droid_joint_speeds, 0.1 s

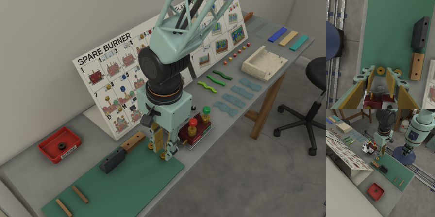R joints 6 40 113 0 27 -95, 733 -70 57, 0 0 -100, 100 0 0, 34. Torso joints 147. Camera 408 293 753, 46 -51 -73, -74 -67 0

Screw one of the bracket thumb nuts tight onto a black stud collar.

[0.00, 0.00, 0.00, 0.00, 0.00, 0.00, 0.80, 0.000]
